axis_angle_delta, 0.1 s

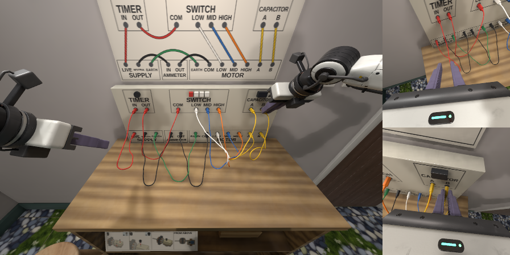R 642 -308 1079, 66 1 -75, 2 -100 0, 10. L 436 282 1068, 64 -10 -76, -16 -99 0, 27. Base. Head 1 35. Camera 156 1 1324, 82 1 -57, 2 -100 0

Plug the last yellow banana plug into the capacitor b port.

right position: 1.6 0.0 -0.1; rotation: -0.09 -1.00 0.03 0.9; gripper: 0.0
left position: 0.1 0.0 -0.1; rotation: -0.10 0.99 0.05 0.1
base: 0.0 0.0 0.0
